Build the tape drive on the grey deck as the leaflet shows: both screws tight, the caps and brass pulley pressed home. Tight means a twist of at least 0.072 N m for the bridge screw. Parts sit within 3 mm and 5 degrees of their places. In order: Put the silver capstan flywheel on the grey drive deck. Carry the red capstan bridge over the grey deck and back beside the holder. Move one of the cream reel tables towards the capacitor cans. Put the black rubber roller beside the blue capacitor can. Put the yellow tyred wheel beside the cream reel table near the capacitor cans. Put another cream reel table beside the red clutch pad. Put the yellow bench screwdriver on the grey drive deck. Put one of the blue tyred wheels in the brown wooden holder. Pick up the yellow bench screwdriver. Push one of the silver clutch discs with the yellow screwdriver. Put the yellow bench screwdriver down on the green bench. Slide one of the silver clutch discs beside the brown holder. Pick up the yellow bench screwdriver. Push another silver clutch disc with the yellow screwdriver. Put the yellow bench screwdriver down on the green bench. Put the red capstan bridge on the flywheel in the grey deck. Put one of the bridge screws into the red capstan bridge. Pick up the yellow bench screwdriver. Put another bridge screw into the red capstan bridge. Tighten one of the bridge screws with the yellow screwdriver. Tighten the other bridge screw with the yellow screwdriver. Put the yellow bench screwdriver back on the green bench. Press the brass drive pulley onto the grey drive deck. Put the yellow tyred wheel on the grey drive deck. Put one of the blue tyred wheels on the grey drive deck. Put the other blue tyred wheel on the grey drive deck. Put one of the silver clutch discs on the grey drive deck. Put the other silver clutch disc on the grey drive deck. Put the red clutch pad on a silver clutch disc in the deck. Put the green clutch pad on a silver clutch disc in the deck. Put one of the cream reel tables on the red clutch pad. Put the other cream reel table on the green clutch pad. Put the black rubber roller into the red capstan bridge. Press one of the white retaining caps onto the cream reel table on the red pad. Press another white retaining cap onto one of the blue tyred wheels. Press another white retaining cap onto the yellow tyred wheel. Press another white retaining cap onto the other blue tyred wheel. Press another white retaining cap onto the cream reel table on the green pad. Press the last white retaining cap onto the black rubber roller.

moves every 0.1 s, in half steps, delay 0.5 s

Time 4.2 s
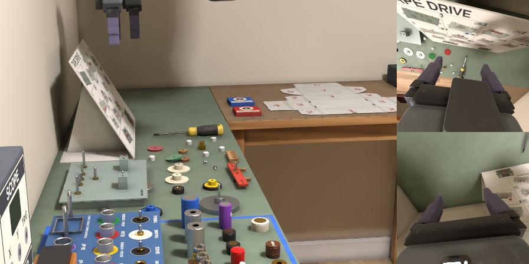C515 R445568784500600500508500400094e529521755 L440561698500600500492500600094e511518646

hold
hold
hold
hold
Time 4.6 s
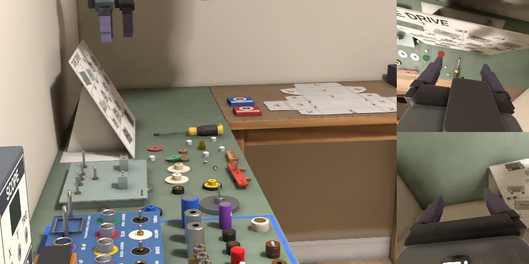C515 R440568792500600500508500400094e525521761 L435561705500600500492500600094e507518652

hold
R500506500e500506500 L500506500e500506500
R500520500e500520500 L500520500e500520500
R500532500e500532500 L500532500e500532500
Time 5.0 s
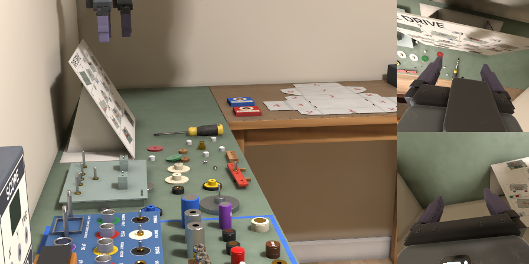C515 R439568793500600500508500400094e524521763 L434561707500600500492500600094e505518653

R500532500e500534500 L500532500e500534500
R500518500e500522500 L500518500e500522500
hold
hold
hold
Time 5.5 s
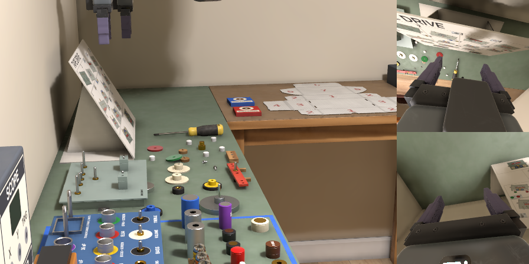C515 R439571793500600500508500400094e524525763 L434564707500600500492500600094e506522653

hold
hold
hold
L497502497499500503500
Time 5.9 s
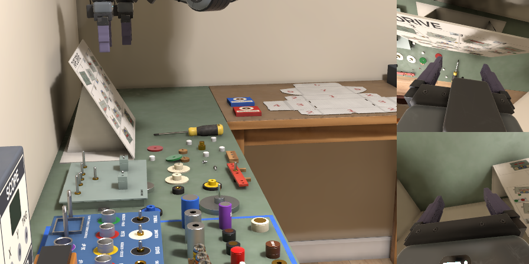C515 R439575793500600500508500400094e524528763 L434567707500600500492500600094e506525653

L492504490496500506500
L487504482493502511500
L482504475493502515500
L480506469493504520500
L480508465491506522500
L481510462491506522500
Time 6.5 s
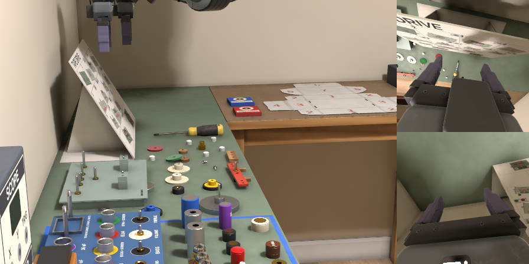C515 R439575793500600500508500400094e524528763 L433568706499600499492501600094e505525653

L480512458492508524500
L486514456493510526500
L493516453492512524500
L502518450493514522500e495478408
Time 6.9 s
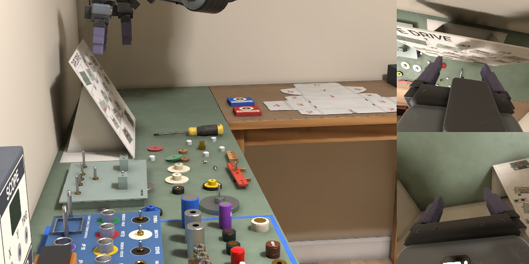C515 R439575793500600500508500400094e524528763 L429569699483598493495506600094e503525642

L512524446496516518500e497470401
L526530439499516513500e501462401
L541534438501516508500e506458404
L554536433503516501500e510452407
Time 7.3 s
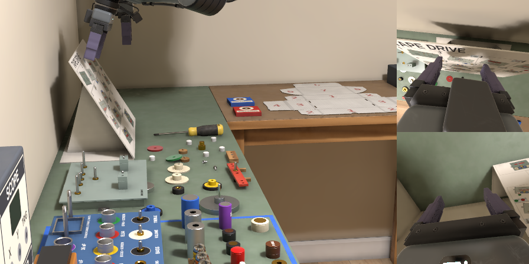C515 R439575793500600500508500400094e524528763 L426572689464593489501512599094e501523625

L566538426502514495500e513446410
L579538419503512490500e516440413
L590536415503508486500e520436418
L598532409504504482500e523432425
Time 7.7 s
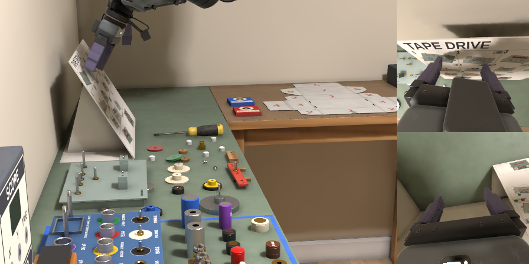C515 R439575793500600500508500400094e524528763 L430577678453588492510515598094e500517608

L605526409504502477500e526432433
L607518410503498475500e527432441
L609512416503494473500e528434449
L605504422501492474500e529438457
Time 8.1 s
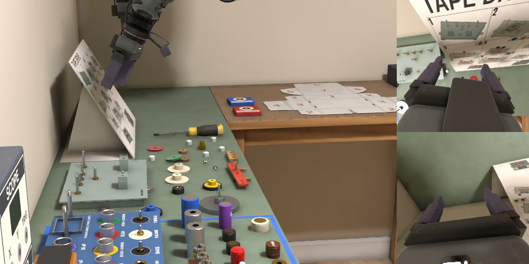C515 R439575793500600500508500400094e524528763 L448587658458591498521511597094e504501583

L600498430502490476500e528444466
L593494439502490478500e525448471
L581492448501490480500e522456479
L568490459500490483500e520464484
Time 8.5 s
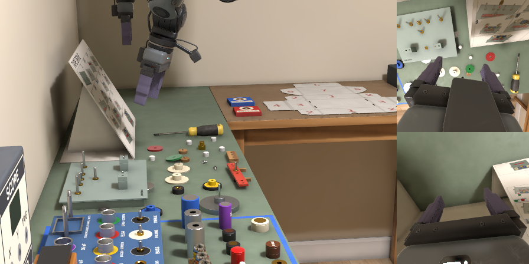C515 R439575793500600500508500400094e524528763 L472591638475597500521505598094e510485570

L553490469499492485500e515472488
L537494480500494489500
L522496490500496494500
hold
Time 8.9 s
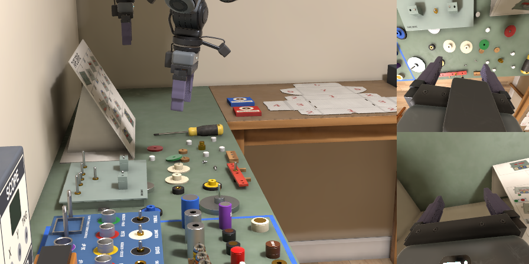C515 R439575793500600500508500400094e524528763 L493590624492600500514501599094e516474563

L500500500
hold
hold
hold
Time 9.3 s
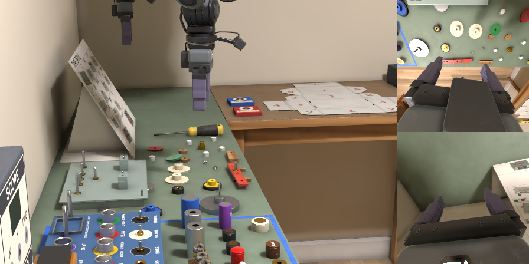C515 R439575793500600500508500400094e524528763 L501588619500600500509500600094e519469561

R497500499500498500500
R490498497503494501500
R480496493503486503500
R470494488506478504500
R459494483508470505500
R453492477511462507500
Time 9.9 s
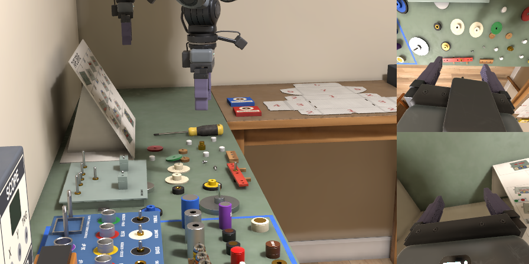C515 R439575793500600500508500400094e524528763 L501588619500600500509500600094e518469561

R448492468514456508500
R443492462514450508500
R443494455515442507500
R446498448519436506500
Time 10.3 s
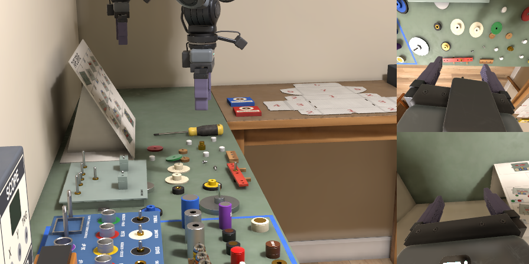C515 R434574791497600504521504402094e523528765 L501588619500600500509500600094e518469561

R453502443521430505500
R465510441520424503500
R477518438522422500500
R489528438525418497500
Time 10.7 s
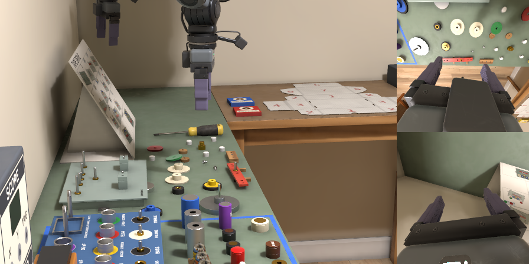C515 R420572782488598513559518421094e517527774 L501588619500600500509500600094e519469561

R502536444526416495500
R516540447524418491500
R526538450522422492500e463474550
R530530448517428494500e461472549
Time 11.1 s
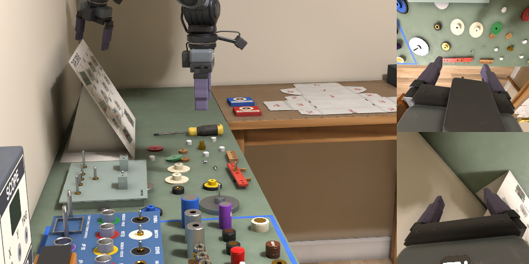C515 R412574771478596519588528462094e512526783 L501588619500600500509500600094e519469561

R536522448513432495500e462472542
R544520441511436496500e460470536
R546512440507442497500e459468533
R546504446504448499500e458466531
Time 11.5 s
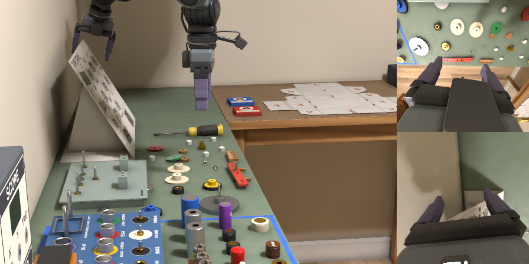C515 R414582758470593521593524527094e505521795 L501588619500600500509500600094e519469561

R558508455503450497500e463466531
R571512467502452495500e466464530
R585520481505456490500e469464531
R596526498507458489500e470462528
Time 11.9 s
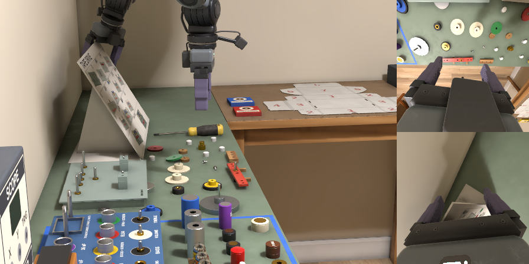C515 R423586745462592512564517575094e494513807 L501588619500600500509500600094e519469561

R603532512508460486500e473460530
R609538527509462484500e476462528
R625544530508458482500e481460529
R638548538510454481500e483460530
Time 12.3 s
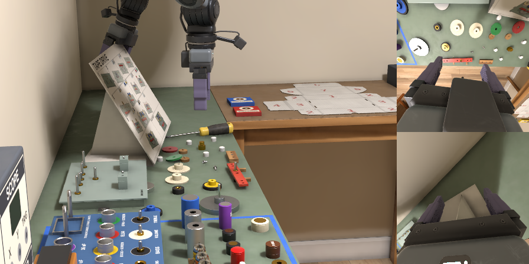C515 R433586738463593501539515591094e488507812 L501588620500600500509500600094e518469561

R517504500499500498500e500500500 L517502500
hold
hold
R502504489
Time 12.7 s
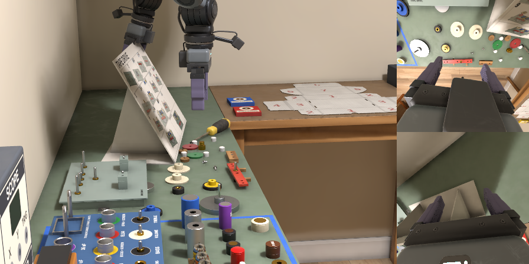C515 R447586740472596497524510597094e482499818 L499588619499600500509500600094e518469561

hold
R504502488
R496502489
R486500490
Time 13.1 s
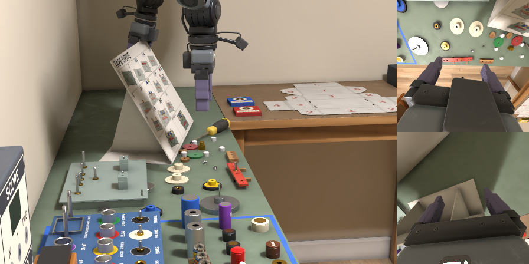C515 R450586742476597498529509595094e482499818 L501588620500600500509500600094e519469561

R481498494
R479498506499490503500 L501500502
R485498533499486498500 L496508529
R494496562500484494500 L492516559
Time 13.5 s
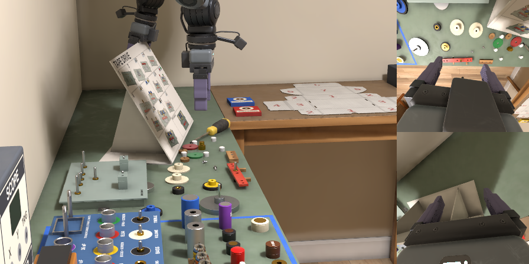C515 R450586742474597498526509596094e481498818 L501588620500600500509500600094e518469561

R499494584500484494500 L491522578
R503492582499484492500 L492524582
R507492581501484491500 L491524585
R511492581503484490500 L492524586e457570555
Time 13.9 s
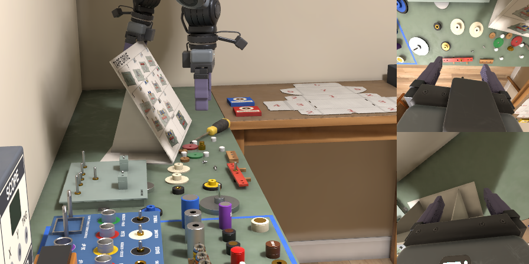C515 R447585744476597497521509597094e480495820 L501589621500600500509500600094e517471562

R534496573502484489500 L491524585e457566561
R559498561502486489500 L489524585
R586502540505486490500 L491524585
R597506519503488492500 L491524585
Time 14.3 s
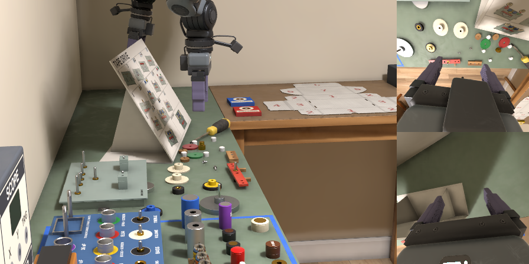C515 R448584760482598495511507599094e484486829 L500593637500600500509500600094e511482568

R590508496502490495500 L491524583500502500500e477554575
R578510481502490495500 L491524585e476548579
R565512467502492495500 L491524585e483544579
R556514455500494496500 L492522582e487538580
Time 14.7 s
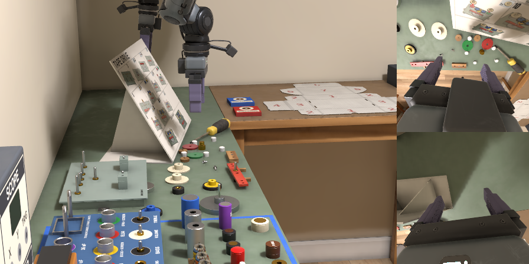C515 R460583776491600496498504600094e492474839 L497599659500600500509500600094e501501585

R551516449501494497500 L492520576
R545516449501496497500 L492518565
R541514450499496498500 L495512544
R537512456499496498500 L497506527
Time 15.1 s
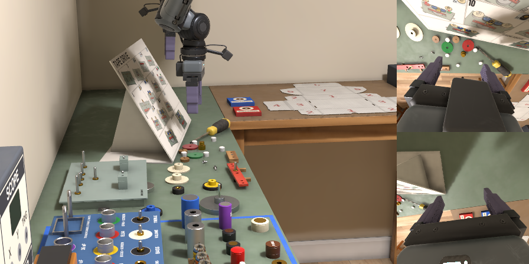C515 R478585773496600497491502600094e496476840 L495605678500600500510500600094e497512603

R528510466 L498504511
R516506479499498498500
hold
hold
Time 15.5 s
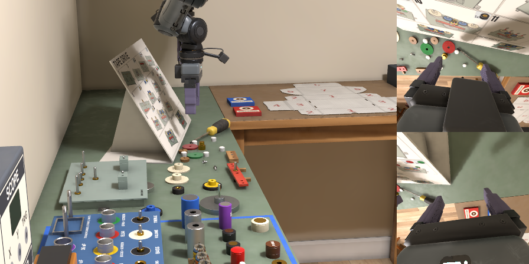C515 R489589762498600497487502599094e495485835 L494608692500600500509500600094e496518616

R500500500
hold
hold
hold
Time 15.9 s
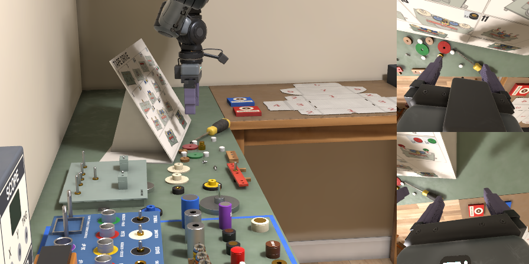C515 R493590756499600497486503599094e495489832 L494609694500600500509500600094e496518618

L494524502
L490550502
L489564504e481498524
L489566504
L484554504
L488540502
L485522501
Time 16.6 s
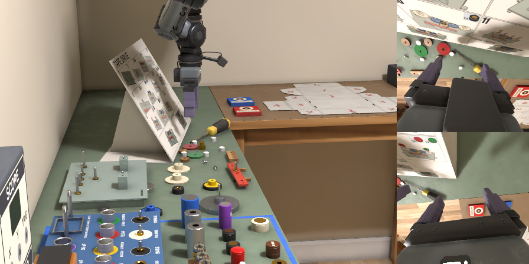C515 R493590756499600497486503599094e495489832 L493614694500600500509500600094e495518619

L482506504
L476500505500498500500
L470500505500496500500
L462500508500494500500
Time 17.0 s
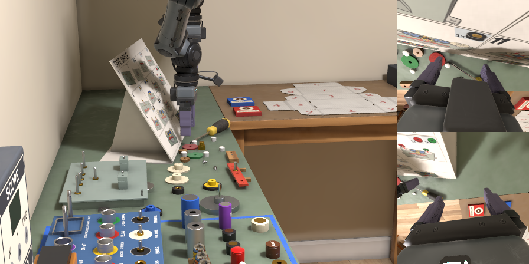C515 R493590756499600497486503599094e495489832 L490626695500600500509500600094e492519625

L459500509500494500500e484496519
L457500512500492500500
L457500512500492500500
L461500510498492501500
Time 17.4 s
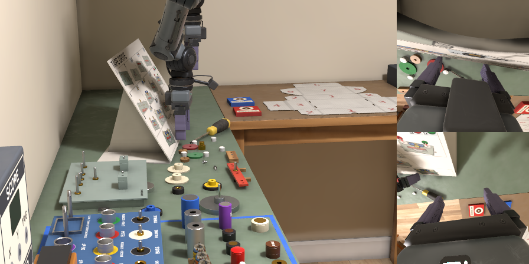C515 R493590756499600497486503599094e495489832 L485628696500600500508500600094e491519628

L460500507499492503500
L462500508501494502500
L464502507500494500500
L464502507500494500500
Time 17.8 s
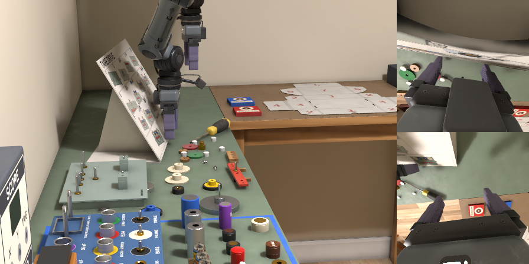C515 R493590756499600497486503599094e495489832 L478628698501600500504500600094e489518631

L463502505498494501500
L465500504498494501500
L464500507
L463500505499494503500e482490522
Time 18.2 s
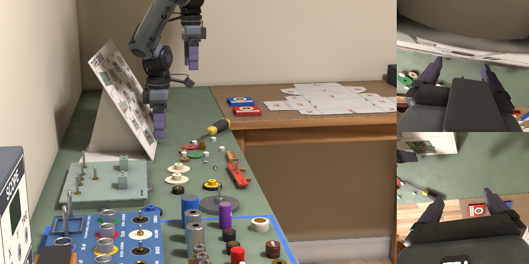C515 R493590756499600497486503599094e495489832 L470628700500600500500500600094e487518635

L465500504498494501500
L470500505500496500500
L474500504500496500500
L485500501
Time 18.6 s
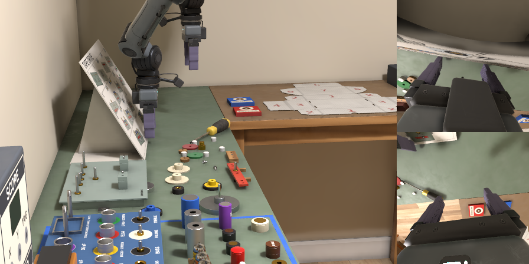C515 R493590756499600497486503599094e495489832 L462628701501600500496500600094e485517639

L496500501
L517498500
L534490500
L540468493
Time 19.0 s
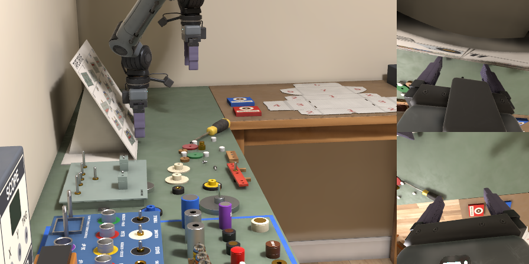C515 R493590756499600497486503599094e495489832 L455627703500600500492500600094e481515645

L538448488
L535438480
L535436480e510500447
L530442482e508498459
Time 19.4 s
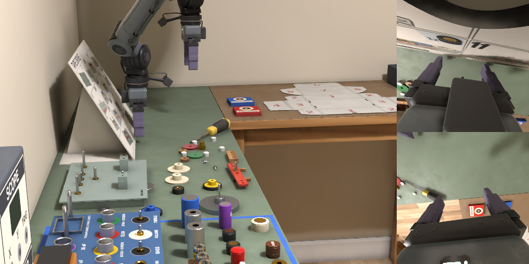C515 R493590756499600497486503599094e495489832 L456627703500600500491500600094e482515644

L520452486
L515468490
L508482493
L505492496
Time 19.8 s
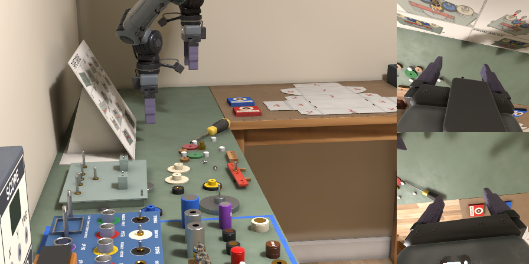C515 R493590756499600497486503599094e495489832 L466613699500600500491500600094e486516629

hold
hold
hold
hold
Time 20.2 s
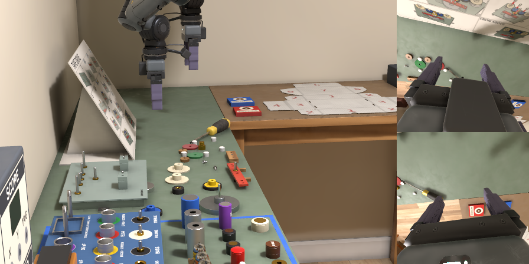C515 R493590756499600497486503599094e495489832 L469606697500600500491500600094e487516625

L510502470500502500500
L520504439500504500500
L527508413500506500500e518482418
L531510405500508500460e521472409
L533510400500508500460e527468407
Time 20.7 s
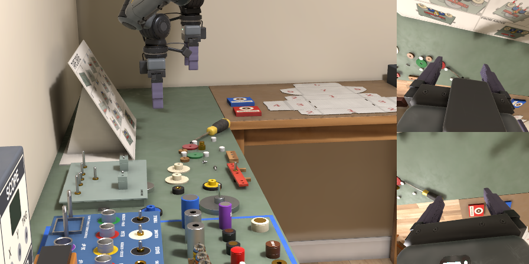C515 R493590756499600497486503599094e495489832 L469605697500600500491500600094e487517625

L534510397500508500460e530462410
L532508398500508500500e531458413
L531508401500508500500e534454419
L533510400500508500460e535452427
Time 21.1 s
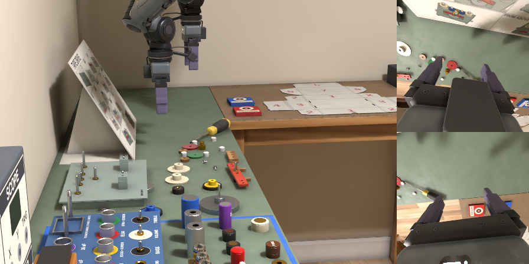C515 R493590756499600497486503599094e495489832 L475607679500600500496500600094e492513608

L534510397500508500464e537448433
L533508400500508500500e537448439
L533508400500508500500e537450445
L533510400502508499500e537452452
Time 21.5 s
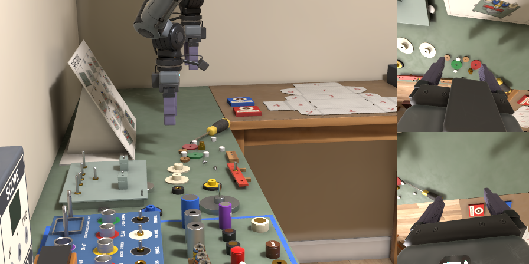C515 R493590756499600497486503599094e495489832 L481608659500600500501500600077e497506593

L533510400502508499500e536452459
L532508398500508500500e533454464
L530508399500508500500e529456470
L533510400500506500500
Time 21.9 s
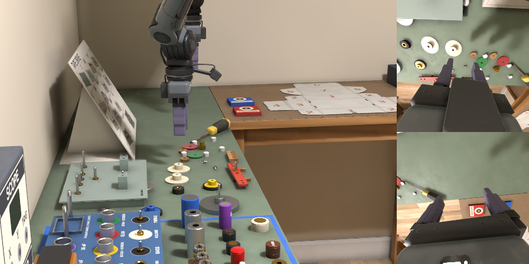C515 R493590756499600497486503599094e495489832 L489611634500600500508500600034e507492575

L532508398500506500500
L534508397500508500500
L533508400498508501500
L532510403498508501500
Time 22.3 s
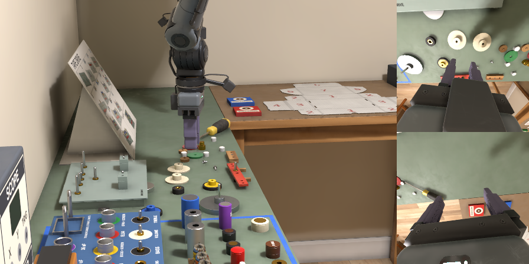C515 R493590756499600497486503599094e495489832 L495612614500600500514500599034e512484569

L529510408500508500500
L524506421500506500500
L520506439500504500500
L512512463
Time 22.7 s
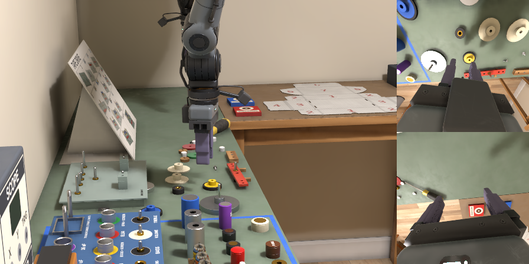C515 R493590756499600497486503599094e495489832 L503615589500600500520500598034e520475563

L504514483500502500500
L500510496
hold
hold
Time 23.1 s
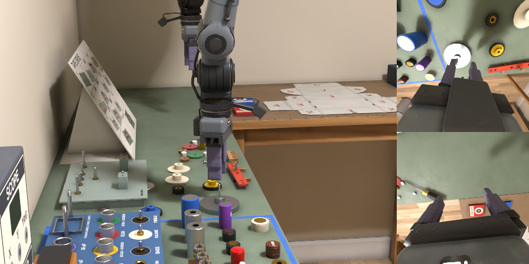C515 R493590756499600497486503599094e495489832 L508616572500600500525500597034e522473562

hold
hold
L499522503
L495544504
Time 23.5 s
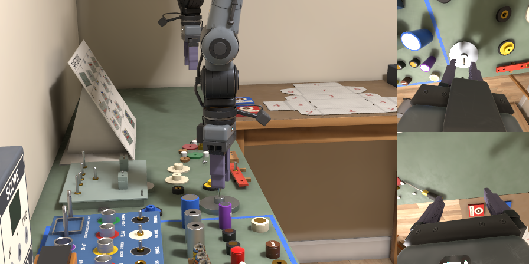C515 R493590756499600497486503599094e495489832 L510618569500600500526500597034e522474563

L496544506e482540520
L498532501
L499522498
L502514499
L500506500
L500502500
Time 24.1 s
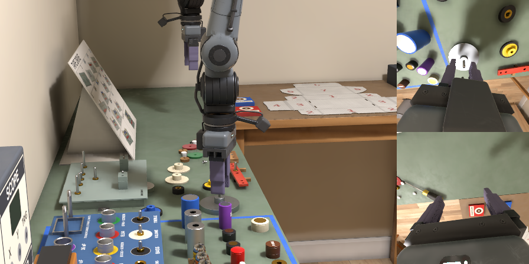C515 R493590756499600497486503599094e495489832 L509623569500600500526500597034e521479565

hold
L500500500500500500466
hold
hold
